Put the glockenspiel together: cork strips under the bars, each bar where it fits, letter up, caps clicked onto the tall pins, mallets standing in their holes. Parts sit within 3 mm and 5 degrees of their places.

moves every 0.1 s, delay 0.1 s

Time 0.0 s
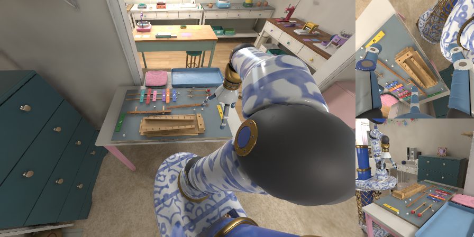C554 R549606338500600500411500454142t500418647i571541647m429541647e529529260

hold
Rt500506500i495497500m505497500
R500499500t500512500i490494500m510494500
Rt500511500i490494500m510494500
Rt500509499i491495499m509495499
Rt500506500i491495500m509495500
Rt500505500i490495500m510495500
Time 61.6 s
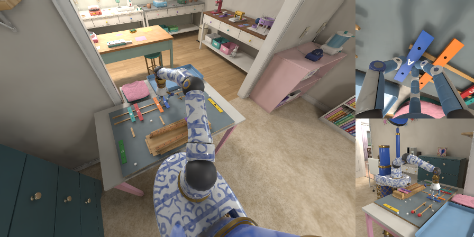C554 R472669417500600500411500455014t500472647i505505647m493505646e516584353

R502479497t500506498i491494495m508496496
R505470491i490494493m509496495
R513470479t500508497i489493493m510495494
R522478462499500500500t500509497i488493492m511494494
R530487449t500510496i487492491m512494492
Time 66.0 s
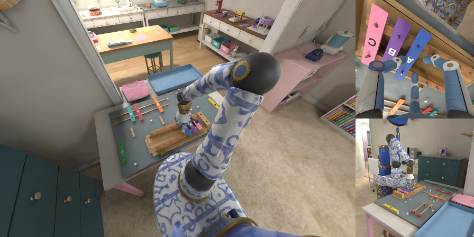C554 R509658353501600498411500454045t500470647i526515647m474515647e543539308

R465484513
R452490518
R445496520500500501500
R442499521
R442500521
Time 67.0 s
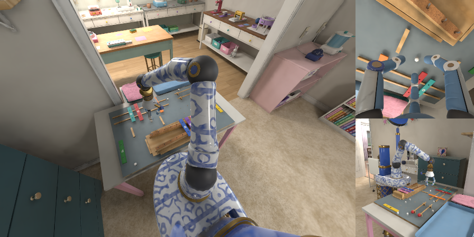C554 R453653373501600498411500455047t500468647i527516647m473516647e514556335

R441501522e458532520
R441503523e454535515
R443506521502500501500e452537510
R449512519
R457516517
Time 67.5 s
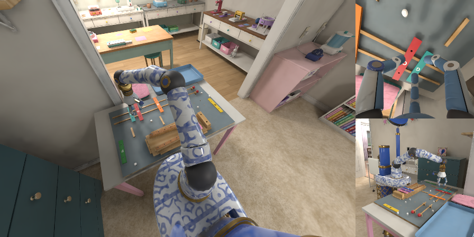C554 R423656384501600498411500455047t500468647i527516647m473516647e490575343

R470516513
R481512508
R492506505
hold
hold
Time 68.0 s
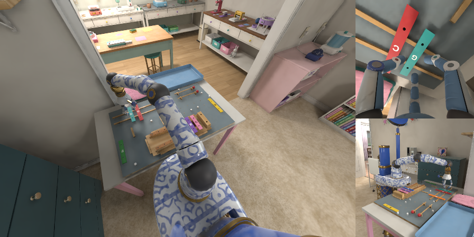C554 R414661388501600499411500455047t500468647i527516647m473516647e480585342

hold
R500500500
R500501500
R499508498500501500500
R498516497
R498519497
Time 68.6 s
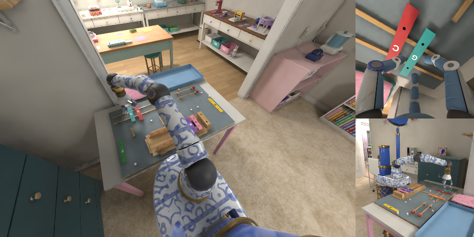C554 R414663387500600500411500455047t500468647i527516647m473516647e479586342

R499517498500500501500
R500510499
hold
hold
Rt500506500i496497500m504498500
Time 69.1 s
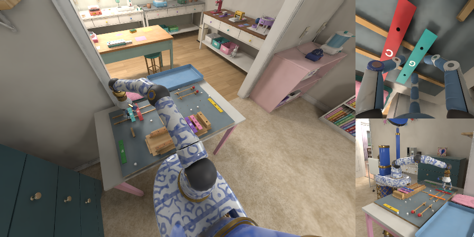C554 R413669387499600500410499455046t500468647i527516647m473515647e480588343

hold
Rt500506500m505498500
Rt500506500i495497500m505498500
Rt500506500i495497500m505497500
Rt500501500m504497500
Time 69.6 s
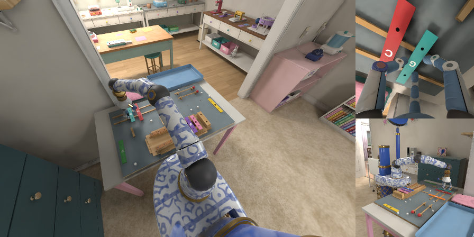C554 R413669386499600499410499455036t500477647i525515647m478513647e480588343

Ri494496499m505497499
Rm505496499
Ri493496499m505496499
hold
Ri495497500m504496500
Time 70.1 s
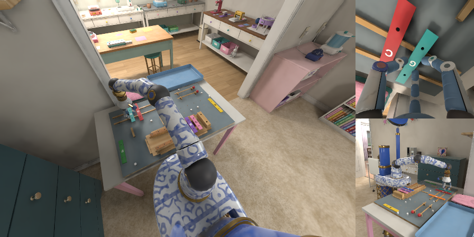C554 R413669386499600500410499455030t500475647i520512647m482512647e480588343

Ri495496499m504496500
Ri495496499
Ri495496499m505495499
Ri495496499m506495499
hold
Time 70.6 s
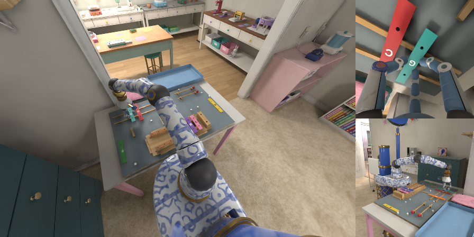C554 R413669387499600500410499455026t500474648i516510647m485511648e480588343

Ri495496499m506495499
R501502501m506494498
Ri495496500m506494499
Ri495496499m507493498
Ri495495499
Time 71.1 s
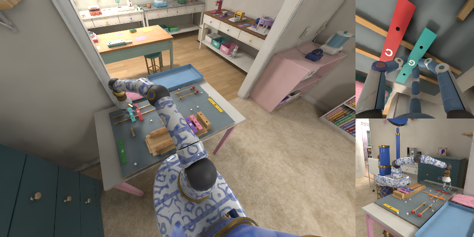C554 R413669387499600500410499455022t500473648i512509648m489510649e479588343

Ri494495499m507493498
Ri494495499m507493498
Ri494494499
Rt500504498i497496498m504494497
Rt500510497i491492494m510490493
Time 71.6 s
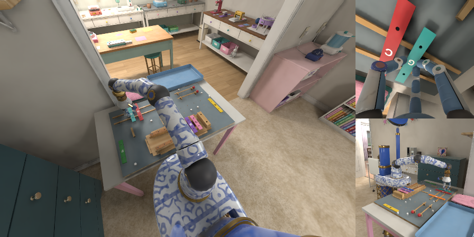C554 R413669387499600500410499455018t500472648i509508649m493508649e479588343

hold
Rt500510497
R501501501
R501500501
R501496500
R501489500t500506498i492494495m508493495
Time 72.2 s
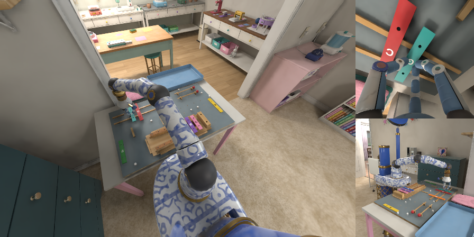C554 R413668387500600500410500455010t500476647i507505647m495505647e480587343

R503480499t500508497i491494494m509493494
R507472497t500509497i490494494m510492493
R519471492t500510496i489493493m511492492
R537477484t500511495i488492492m512491491
R551486478t500512495i487492492m513491491e551456497
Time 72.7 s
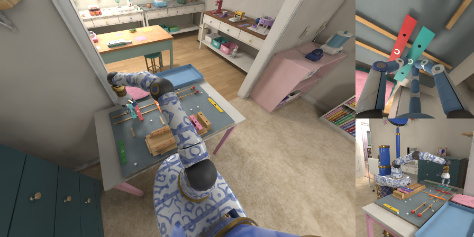C554 R419657384499600500410500455010t500476647i507505646m495504647e485579342

R558493475t500513495i486491491m514490490e553459493
R557497475t500514494i485491490m515490489e548464488
R557499474499500499500t500515494i485490489m516489488e544467483
R559499474t500516493i484490488m517489487e542470480
R559500475t500517493i483489488m518488487
